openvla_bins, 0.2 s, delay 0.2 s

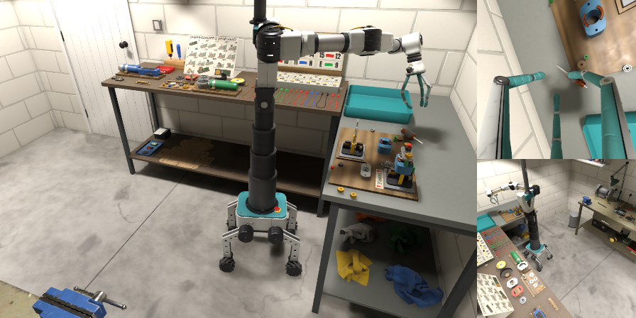R 857 -256 1488, 20 97 16, -23 -11 97, 56, tips 0 -35 199, 30 17 200, -30 18 199. Base. Camera 1658, -2 -84 -54

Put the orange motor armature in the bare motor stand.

127 128 128 127 129 128 82 128 128 128 128 128 128 128 128 128 128 128 128
